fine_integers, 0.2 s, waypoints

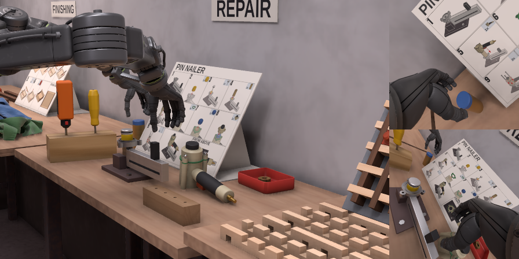R 512 -205 147, 0 0 -100, 89 46 0, 52, tips 12 7 105, 18 71 106, 3 71 105, -11 72 102, -23 73 91. L 664 206 109, 0 0 -100, -100 7 0, 52, tips 12 -7 105, 18 -71 106, 3 -72 105, -11 -72 102, -23 -73 91. Base. Camera -239 -1509 422, 53 82 -19, 84 -54 0
51230,-20455,14721,16239,26865,-1,5173,1240,681,10462,1819,7102,10568,343,7126,10522,-1058,7203,10197,-2276,7337,9149,66360,20563,10908,21460,-22933,27,5218,1241,-658,10479,1794,-7111,10569,311,-7161,10530,-1056,-7202,10216,-2294,-7341,9144,0,0,0

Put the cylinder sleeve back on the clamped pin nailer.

51229,-20454,14719,16242,26868,8,5199,1246,683,10463,1816,7119,10568,346,7135,10522,-1050,7226,10170,-2270,7355,9145,66287,20426,10036,21459,-22934,28,5256,1275,-628,10470,1791,-7128,10569,314,-7174,10530,-1053,-7220,10216,-2284,-7339,9145,-2,-2,-1
